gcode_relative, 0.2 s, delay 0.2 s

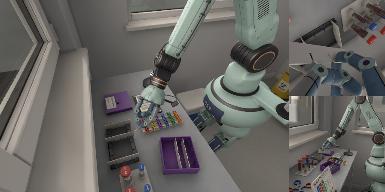R 470 60 141, 53 41 -74, 56 48 67, 13, tips 0 28 101, 7 3 147, -7 4 147. Base. Camera 565 369 595, -23 -68 -69, -95 32 -1

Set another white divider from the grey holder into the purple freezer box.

G91 G1 X-23.3 Y17.4 Z0.4 A-1.2 B1.4 C7.5 S0.0
